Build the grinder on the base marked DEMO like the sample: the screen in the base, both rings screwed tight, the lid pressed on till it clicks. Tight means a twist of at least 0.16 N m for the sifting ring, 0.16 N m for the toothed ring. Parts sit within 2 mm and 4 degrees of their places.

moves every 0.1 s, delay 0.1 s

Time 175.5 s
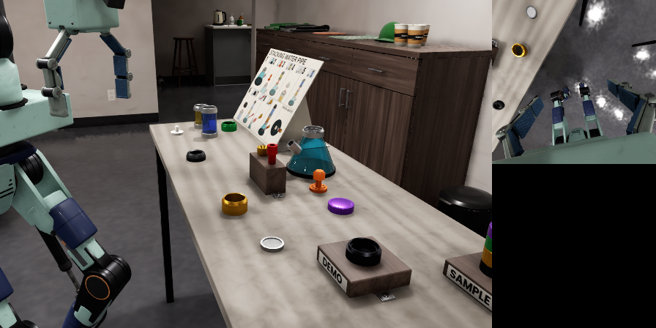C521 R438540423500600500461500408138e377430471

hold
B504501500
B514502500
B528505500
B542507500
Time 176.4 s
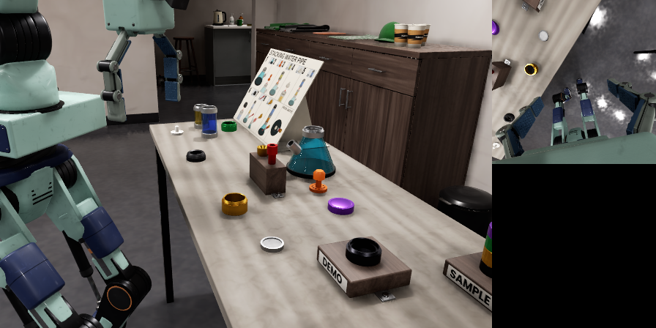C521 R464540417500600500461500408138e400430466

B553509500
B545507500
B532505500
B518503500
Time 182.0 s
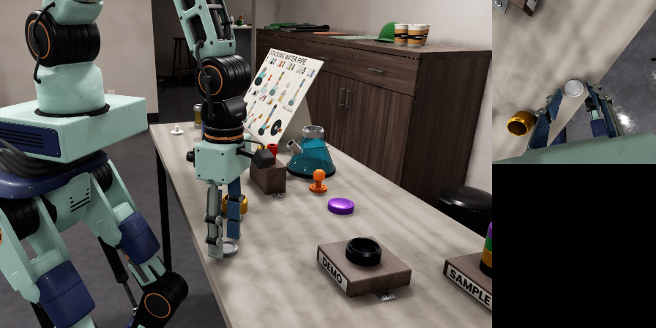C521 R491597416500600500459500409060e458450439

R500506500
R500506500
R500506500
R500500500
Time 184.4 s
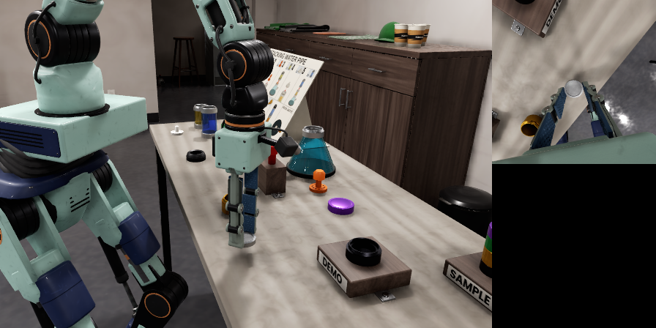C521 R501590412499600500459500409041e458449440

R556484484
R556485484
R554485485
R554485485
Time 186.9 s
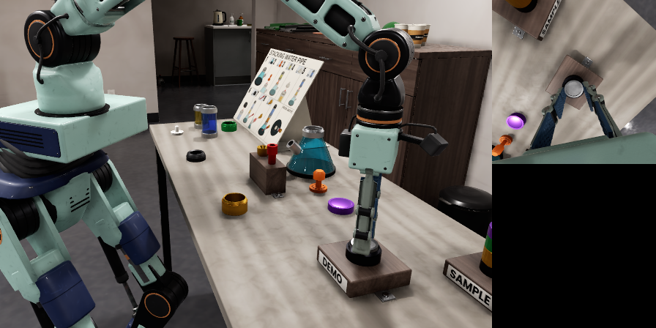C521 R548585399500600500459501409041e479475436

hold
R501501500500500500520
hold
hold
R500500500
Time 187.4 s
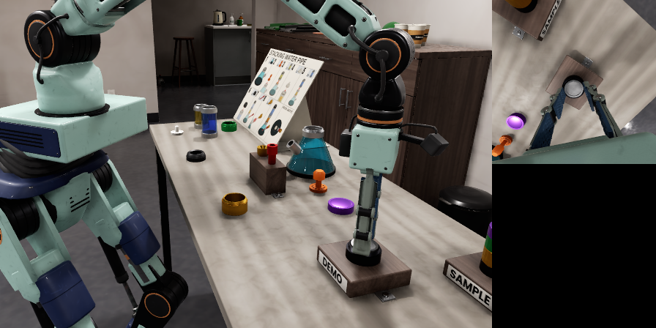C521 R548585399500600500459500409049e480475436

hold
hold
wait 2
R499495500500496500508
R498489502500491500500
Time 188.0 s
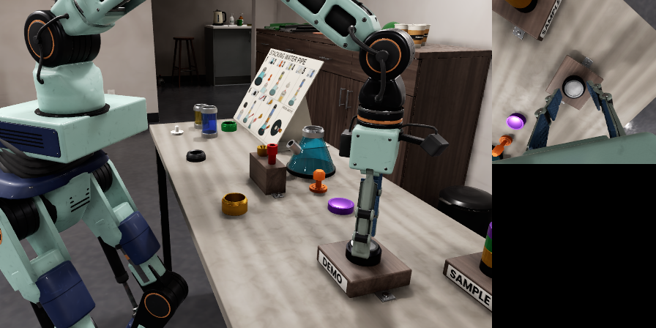C521 R548585399500600500459500409062e480475436

R494478507500483500500
R487470514500475500500
R475477526500472500500
R465491536500471501500
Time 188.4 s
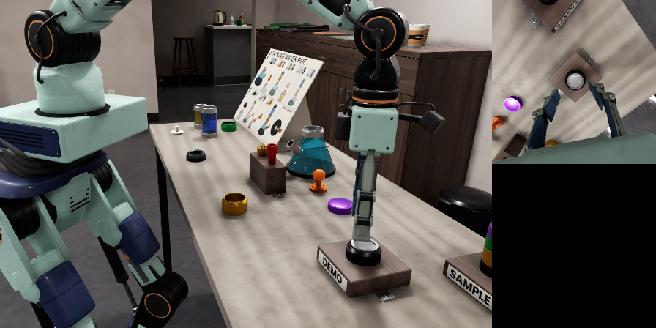C521 R545577403501600500482500402070e475467437

R460502542500471501500
R461506542501472501500
R460508543501472501500
R459509543501471501500
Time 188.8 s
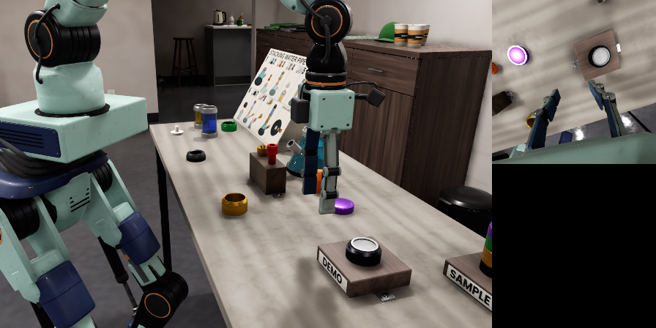C521 R529576420501600500525499403070e464453442

R460508542501471501500
R460508542501472501500
R460509542500472501500
R461509541500473501500
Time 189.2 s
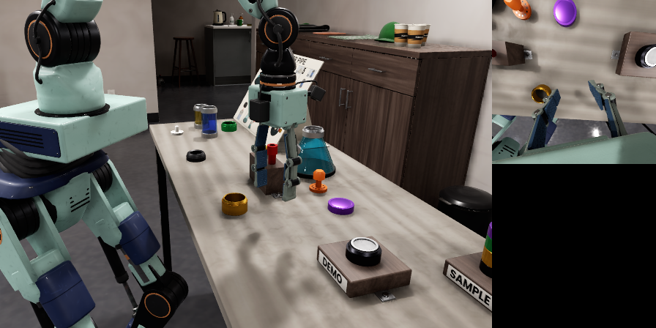C521 R512580438500600500564500423070e455444448

R465512537501479501500
R471515531501487501500
R482515519501494501500
R492512509
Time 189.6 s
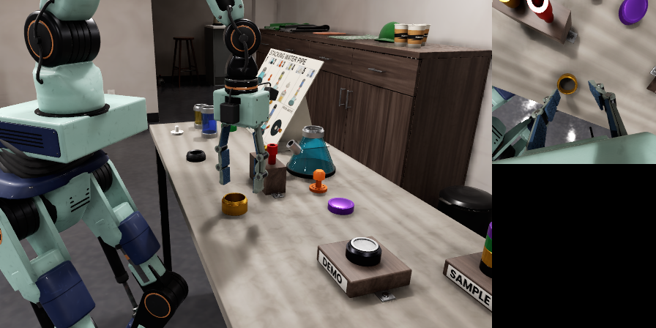C521 R497585454500600499585500447070e452441453

R497507502
hold
R500501500
hold
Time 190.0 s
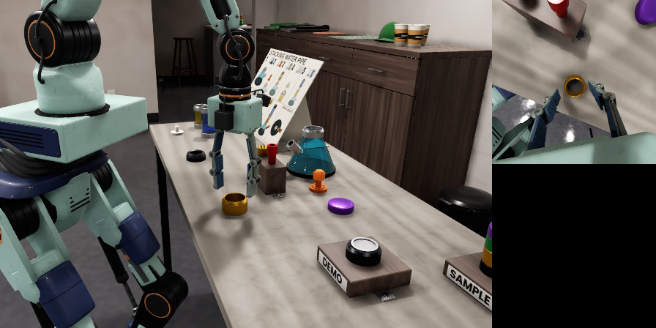C521 R495588456500600500586500448070e454442454

R500501500500500500496
R500507498
R499515497
R500519498
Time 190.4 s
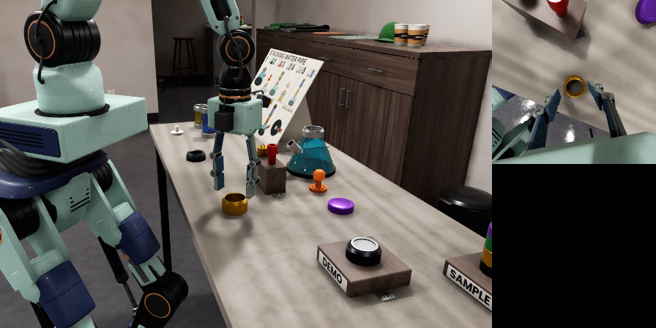C521 R495590456500600500586500448066e455442453

R500517499
R500510500
R500503500
hold
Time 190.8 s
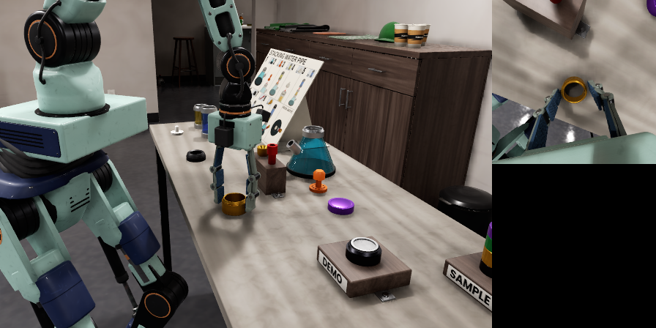C521 R495597456499600500586501448066e461446453

R500500500500500499478
hold
R500500500500500500500
R500500500
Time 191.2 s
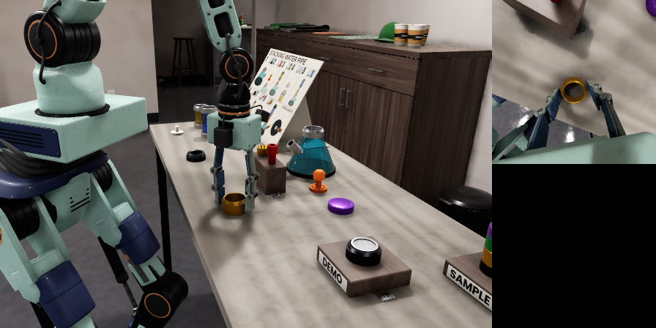C521 R495597456500600500585500448057e461446453

hold
hold
hold
hold
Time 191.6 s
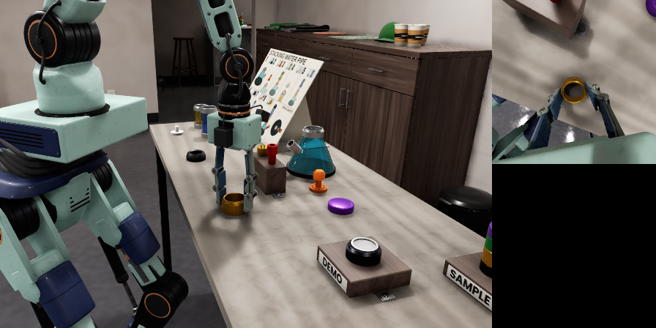C521 R495597456500600500585500448054e461446453

R502494498500495500500
R505488495500489500500
R516483484500479500500
R527481473500470500500
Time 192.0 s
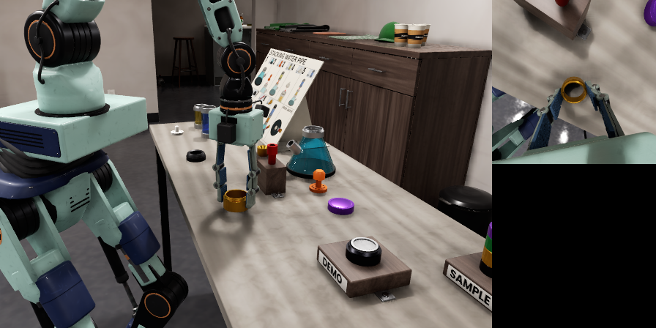C521 R496593454500600500591500459054e459445451

R537482463500466500500
R542484457500466500500
R543485455500466500500
R544486455500465499500
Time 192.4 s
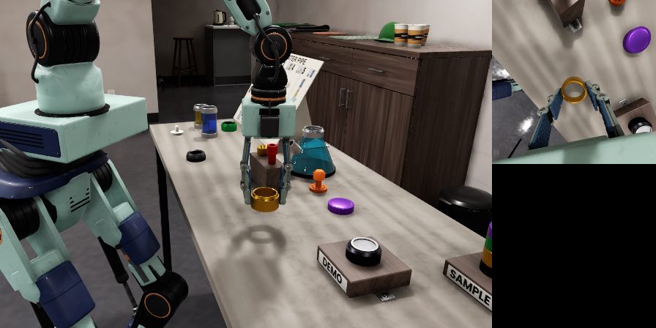C521 R512585437499600500600501508054e456449437

R544486455500465499500
R544485454500465499500
R545486454500465499500
R544487455499467498500
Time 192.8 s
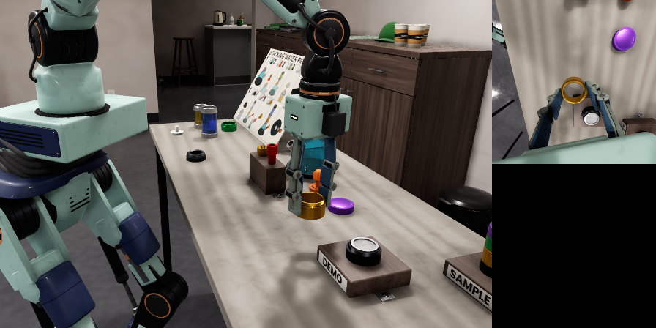C521 R531579417499600501582500557054e458460423

R540491460499475498500
R534496465499484499500
R523504477499492499500
R511509490
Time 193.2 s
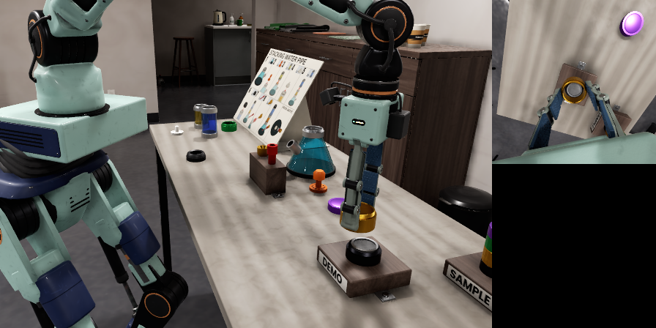C521 R546575401499600501559499580054e465476416

R504506497
hold
hold
hold
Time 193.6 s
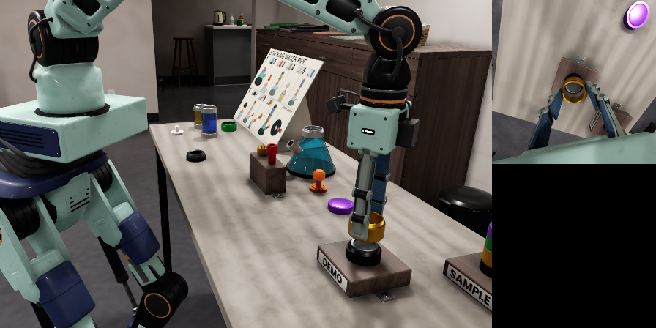C521 R548578399500600500559500581054e467479416

R500505500
R500510500
R500512501
R499510501499500500500
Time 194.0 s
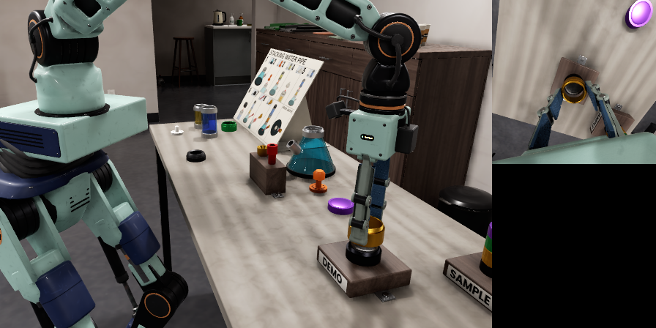C521 R548580399500600500559500581054e468480416

R499509500
R500507500
R500505500
R500504501
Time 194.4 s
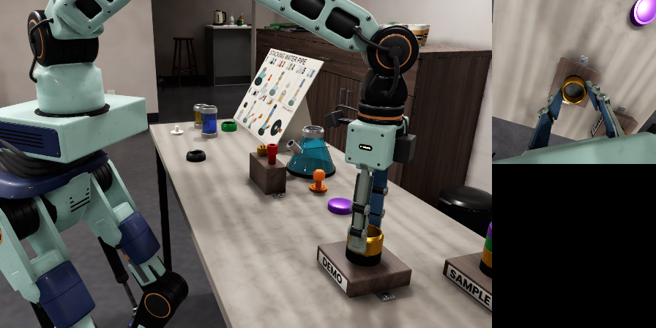C521 R548584399500600500559500581054e469482415

hold
R500505501
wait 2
R500503501500508500500
R500502501500518500500
R500502501500533500500
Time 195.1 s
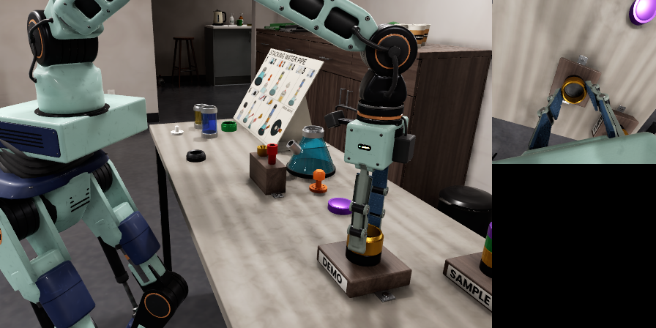C521 R548584399501600499563500578054e469481416

R500502501501546500500
R500502501501552500500
R500502500500554500500
R500502500500553500500
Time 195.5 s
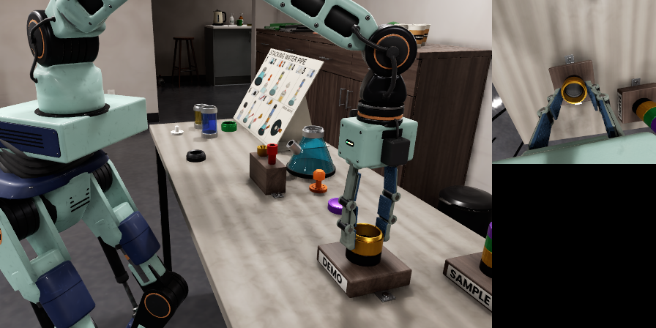C521 R548584399500600500596500528054e470479419

R500502500500554500500
R500502500500555500500
R499502500500554500500
R499502500500554500500
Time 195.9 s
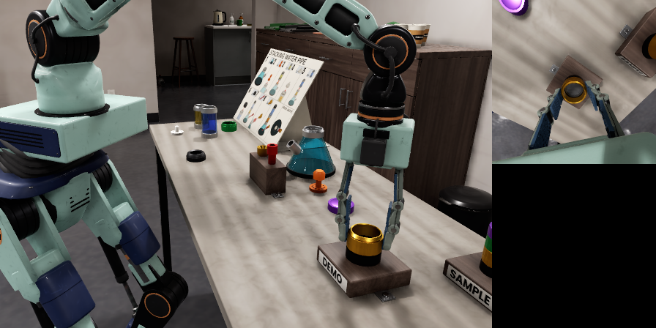C521 R548584399500600500587500451054e473477424

R499501500500553500500
R499501500499554500500
R499501500499554500500
R499501500499554500500
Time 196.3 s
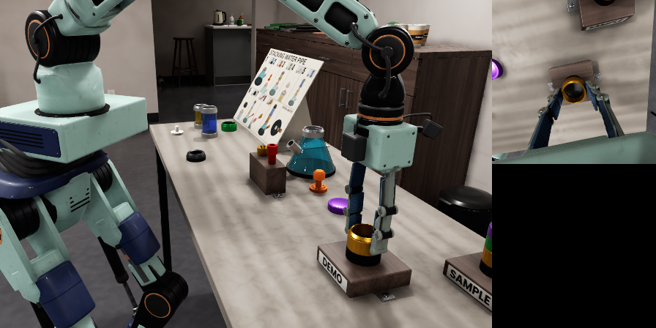C521 R548584399501600500526500403054e476475429

R499501500499554500500
R499501500500553500500
R499501500500553500500
R499501499500553501500
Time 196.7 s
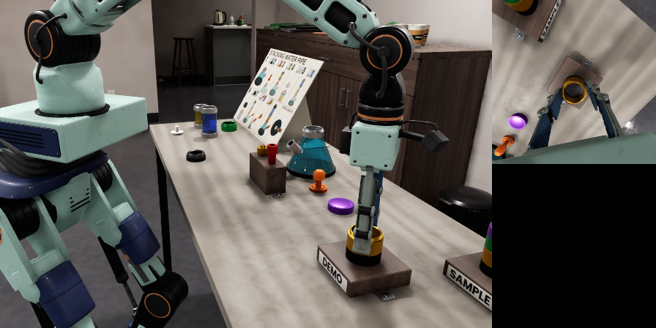C521 R548584399501600500448501414054e478474435

R499501499500554500500
R499501499499554500500
R499501499499554500500e505501510
R499501499499552500500
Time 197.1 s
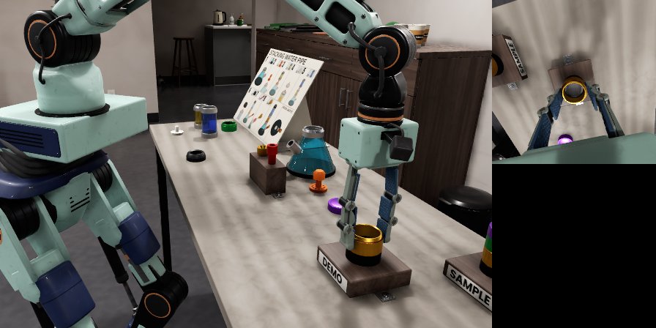C521 R548584399501600500402501478054e481475440

R499501499499552500500
R499501499499554500500
R499501499499554500500
R499501499499553500500
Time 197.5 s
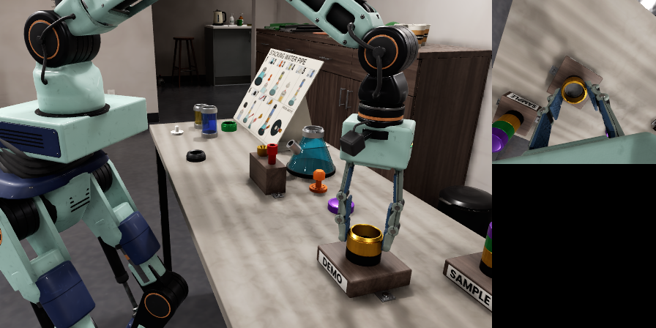C521 R548584399500600500416500554054e484476444

R499500499499553500500
R499500499499553500500
R499500499499550500500
R499500499499542500500
